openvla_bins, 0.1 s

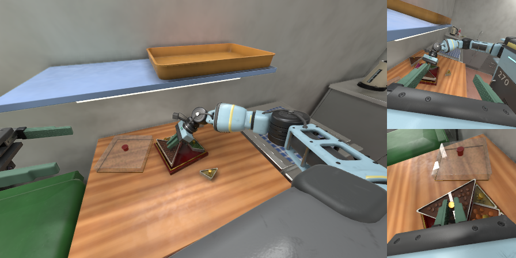R -114 76 625, -72 64 28, -27 -62 74, 13. L -278 37 265, 87 -11 47, 45 54 -71, 110. Base. Camera 544, 0 -76 -65

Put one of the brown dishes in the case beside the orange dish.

127 132 131 128 128 128 1 128 128 128 128 128 128 255 128 128 128
